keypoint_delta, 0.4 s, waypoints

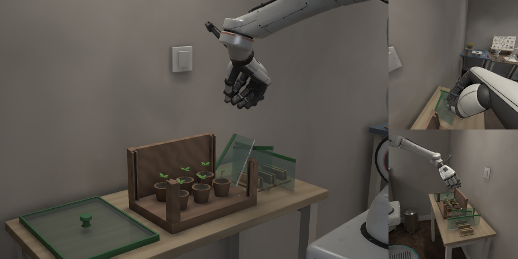R 114 256 1440, -34 83 44, 76 -3 65, 0, tips 21 58 176, 30 75 178, 6 73 177, -18 75 173, -39 78 155. Base. Camera 575, 0 24 97, 100 0 0

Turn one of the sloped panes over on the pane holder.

R535574664498523405537540422t500487501i500513500m500515501r500514500l501514500 B500500500
